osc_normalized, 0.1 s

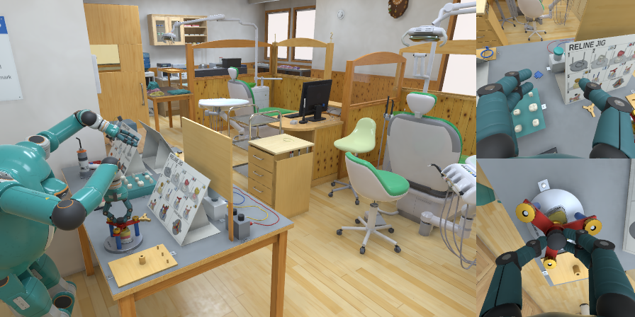R 406 -166 108, 2 0 -100, 100 5 2, 21, tips 0 -20 145, 12 19 146, -12 18 146. L 484 214 314, 82 -5 -57, -3 -100 5, 73, tips 0 46 145, 12 -45 147, -12 -44 147. Base. Camera 549 -1422 801, 26 90 -35, 96 -28 -1

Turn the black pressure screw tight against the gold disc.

[0.000, 0.000, 0.000, 0.004, -0.001, -0.139, 0.90, 0.000, 0.000, 0.000, 0.000, 0.000, 0.000, 0.000, 0.000, 0.000, 0.000, 0.000, 0.000, 0.000, 0.000, 0.000, -0.17, 0.000, 0.000, 0.000, 0.000, 0.000, 0.000, 0.000, 0.000, 0.000, 0.000, 0.000, 0.000]
